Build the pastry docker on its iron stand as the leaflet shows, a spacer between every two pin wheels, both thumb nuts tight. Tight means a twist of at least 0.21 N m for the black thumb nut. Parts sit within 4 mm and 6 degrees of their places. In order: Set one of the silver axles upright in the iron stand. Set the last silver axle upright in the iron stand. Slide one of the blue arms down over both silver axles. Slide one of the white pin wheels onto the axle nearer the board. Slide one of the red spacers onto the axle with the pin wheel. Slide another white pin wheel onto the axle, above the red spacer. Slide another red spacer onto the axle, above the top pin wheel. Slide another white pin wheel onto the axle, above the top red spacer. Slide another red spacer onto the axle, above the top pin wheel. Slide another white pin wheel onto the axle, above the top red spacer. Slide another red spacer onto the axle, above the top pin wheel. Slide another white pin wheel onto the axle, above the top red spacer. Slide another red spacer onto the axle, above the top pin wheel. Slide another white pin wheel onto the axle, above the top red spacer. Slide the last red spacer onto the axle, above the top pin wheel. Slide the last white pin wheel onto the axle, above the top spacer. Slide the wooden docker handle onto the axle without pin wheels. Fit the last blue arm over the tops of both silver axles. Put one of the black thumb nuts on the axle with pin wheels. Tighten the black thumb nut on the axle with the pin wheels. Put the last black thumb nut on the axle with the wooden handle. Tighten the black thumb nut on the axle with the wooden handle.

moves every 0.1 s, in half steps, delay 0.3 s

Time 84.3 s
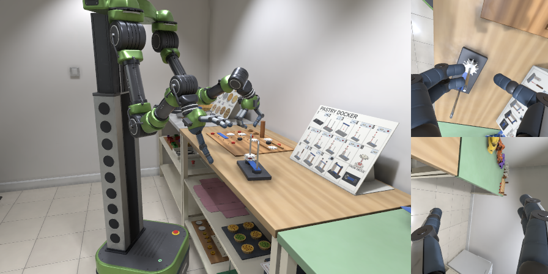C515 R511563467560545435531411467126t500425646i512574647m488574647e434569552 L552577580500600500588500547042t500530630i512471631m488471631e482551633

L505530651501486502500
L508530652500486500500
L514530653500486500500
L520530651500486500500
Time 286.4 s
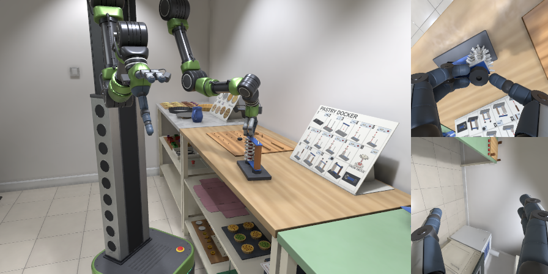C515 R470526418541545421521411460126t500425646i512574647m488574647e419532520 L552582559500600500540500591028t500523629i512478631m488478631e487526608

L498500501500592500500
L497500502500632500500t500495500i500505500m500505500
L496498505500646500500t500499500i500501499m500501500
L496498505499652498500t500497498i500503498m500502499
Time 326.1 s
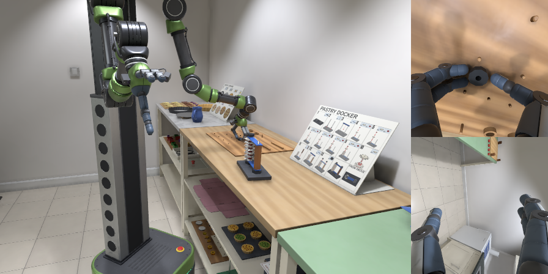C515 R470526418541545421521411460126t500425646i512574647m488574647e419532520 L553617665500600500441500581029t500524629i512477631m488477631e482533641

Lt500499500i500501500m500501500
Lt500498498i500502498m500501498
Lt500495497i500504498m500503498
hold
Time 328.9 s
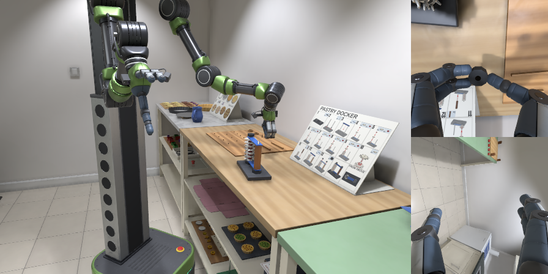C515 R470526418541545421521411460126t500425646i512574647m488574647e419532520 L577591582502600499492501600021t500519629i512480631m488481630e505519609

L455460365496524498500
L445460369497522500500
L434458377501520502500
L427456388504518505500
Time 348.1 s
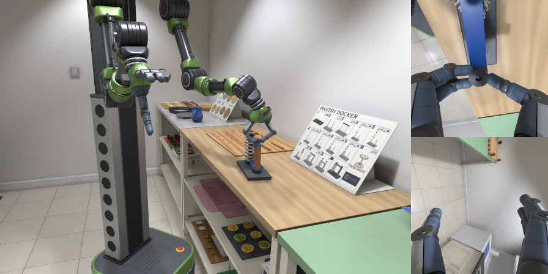C515 R470526418541545421521411460126t500425646i512574647m488574647e419532520 L555582532498600502596503473019t500519629i512482631m488483630e486526606

hold
hold
hold
L497498502498496501500t500496498i500504499m500503499
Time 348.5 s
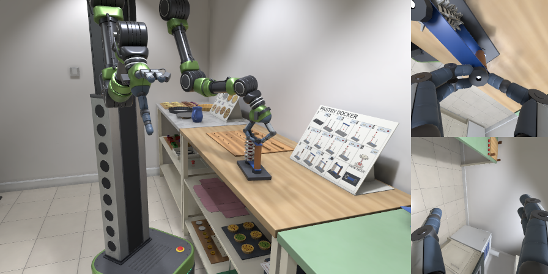C515 R470526418541545421521411460126t500425646i512574647m488574647e419532520 L556582532500600501581500441019t500519629i512482631m488483630e486527609

L497498502498484501500t500500499i500501500m500501500
L497498502498448501500t500501500i500499500m500498500
L498500504500408500500t500502500i500497500m500497500
L500498503500376500500t500503500i500496500m500496500
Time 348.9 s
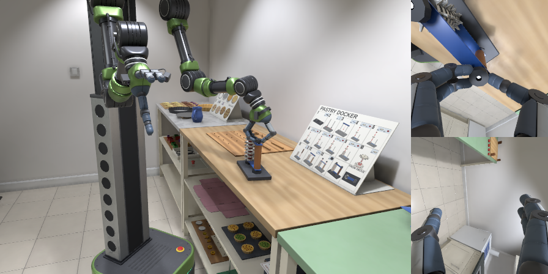C515 R470526418541545421521411460126t500425646i512574647m488574647e419532520 L556582532500600500582500442021t500520629i512482631m488483631e486527609

L500498500502360499500
L500498500500354497500
L502496499500352497500
L501496502500352497500
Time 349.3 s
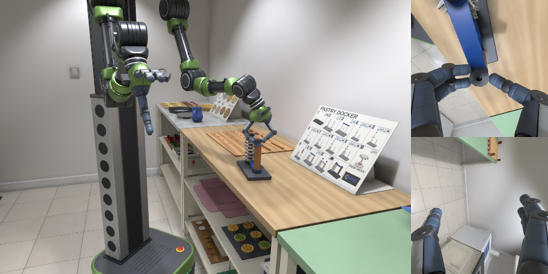C515 R470526418541545421521411460126t500425646i512574647m488574647e419532520 L555582532498600500600502494028t500524629i512478631m488479631e487524603

L502496503502352499500
L501496504503352500500
L501496504503360500500
L499496506503398500500m500499500
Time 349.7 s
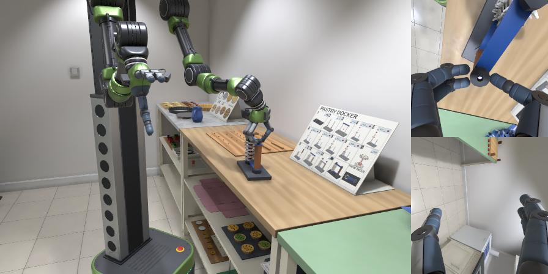C515 R470526418541545421521411460126t500425646i512574647m488574647e419532520 L556582532500600498566501575029t500524629i512478631m488479631e493516592

L500496507503440500500
hold
L498496504
hold
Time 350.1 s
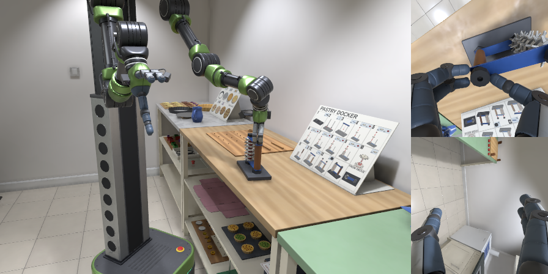C515 R470526418541545421521411460126t500425646i512574647m488574647e419532520 L556582532500600500520500598029t500524629i512478631m488478631e502505583

hold
hold
hold
hold
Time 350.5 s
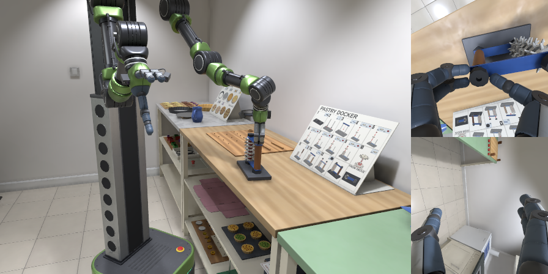C515 R470526418541545421521411460126t500425646i512574647m488574647e419532520 L556582532500600500516500599029t500524629i512478631m488478631e503504582

L500498503
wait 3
L500498503500546500500t500495500i500506500m500505500
L500498503500592500500
L498500504500630500500t500495500i500506500m500505500
L496498505499644498500t500501500i500500499m500505500
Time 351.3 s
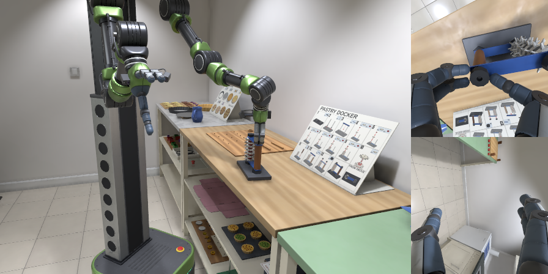C515 R470526418541545421521411460126t500425646i512574647m488574647e419532520 L556582532500600500520500598027t500523629i512479631m488479631e502504582

L497498507499648498500t500498499i500502498m500502499
L499498506500650497500t500494497i500505498m500503498
L501498504499652496500t500490495i500507497m500504497
L501498504498652497500
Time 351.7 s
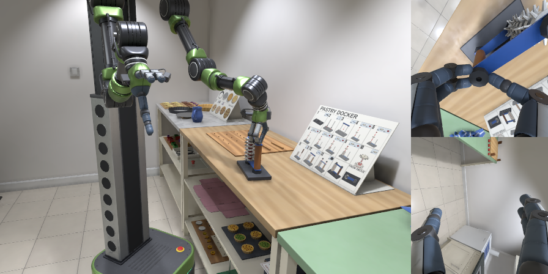C515 R470526418541545421521411460126t500425646i512574647m488574647e419532520 L556582532499600499573501568022t500522630i512481631m488483631e493517592

L501496504498652497500i500507497m500505498
L501496504496642498500t500492496
L502496503495604496500
L504496502495560496500
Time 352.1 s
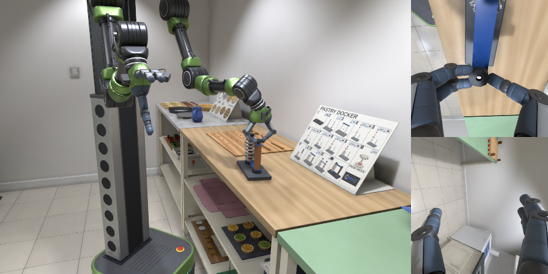C515 R470526418541545421521411460126t500425646i512574647m488574647e419532520 L555582532498600501600502493019t500519629i512482631m488483630e487525604

L503496500
hold
hold
L498496501
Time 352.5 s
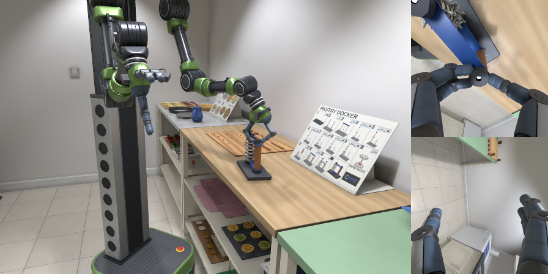C515 R470526418541545421521411460126t500425646i512574647m488574647e419532520 L556582532500600500581500441019t500519629i512482631m488483630e486527609

L500496503500498500500t500496498i500504499m500503499
L500496503500494500500t500500499i500501500m500501500
L498498504500468500500t500501500i500499500m500498500
L497498502500426500500t500502500i500497500m500497500
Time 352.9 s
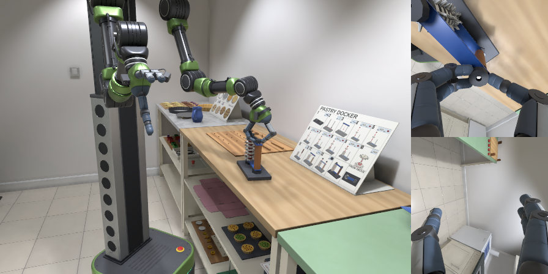C515 R470526418541545421521411460126t500425646i512574647m488574647e419532520 L556582532500600500581500441020t500520629i512482631m488483630e486527609

L497498502500388500500t500503500i500496500m500496500
L498498501500366500500
L500498500499356498500
L503498500500354497500
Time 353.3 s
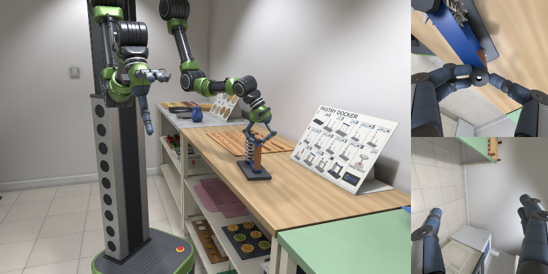C515 R470526418541545421521411460126t500425646i512574647m488574647e419532520 L555582532499600500597501476027t500523629i512479631m488480631e486526606

L503496500502352499500
L502496503502352499500
L500496503502352499500t500499500m500499500
L500496503503352500500
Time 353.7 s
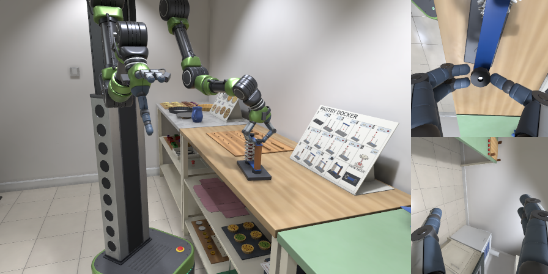C515 R470526418541545421521411460126t500425646i512574647m488574647e419532520 L556582532499600499585501552029t500524629i512478631m488479631e491520596

L499496506503378500500
L500494507503420500500
hold
hold
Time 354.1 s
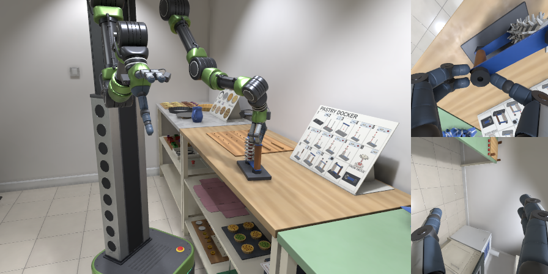C515 R470526418541545421521411460126t500425646i512574647m488574647e419532520 L556582532500600499527501596028t500523629i512478631m488478631e500507584

hold
hold
L498498501500544500500t500496500i500505500m500505500
L498500501500590500500t500495500
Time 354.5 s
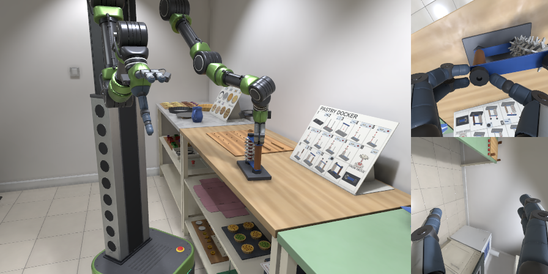C515 R470526418541545421521411460126t500425646i512574647m488574647e419532520 L556582532500600500517500599028t500523629i512478631m488478631e502504582

L497500502500630500500t500495500i500506500m500505500
L499498506500644500500t500501500i500501500
L497498507500650497500t500497498i500503498m500502499
L499498506500650497500t500493496i500505497m500504498
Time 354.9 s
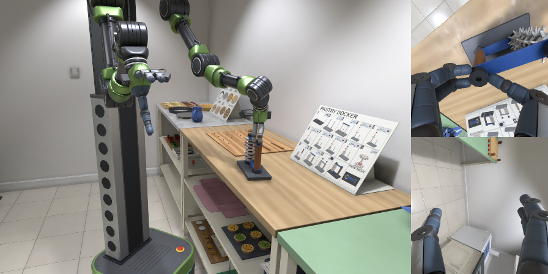C515 R470526418541545421521411460126t500425646i512574647m488574647e419532520 L556582531499600499558501581022t500520630i512481632m488482631e498510586

L499498506499652496500t500490495i500507496m500505497
L501496504498650497500
L501496504498650497500i500507497
L502496503496642498500m500505498
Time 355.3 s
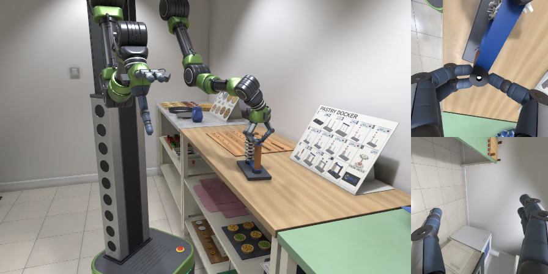C515 R470526418541545421521411460126t500425646i512574647m488574647e419532520 L555582532498600500597501523020t500519629i512482631m488483630e489521598

L504496502496606498500
hold
L503494500496526498500
hold
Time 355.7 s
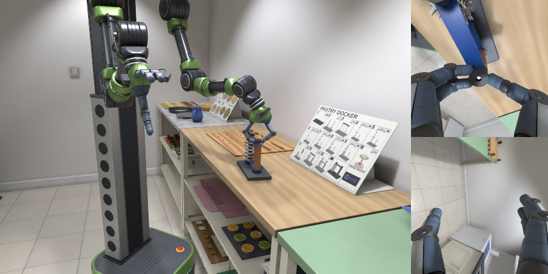C515 R470526418541545421521411460126t500425646i512574647m488574647e419532520 L555582532499600501586502450019t500519629i512482630m488483630e486526608

L498496501
hold
hold
hold
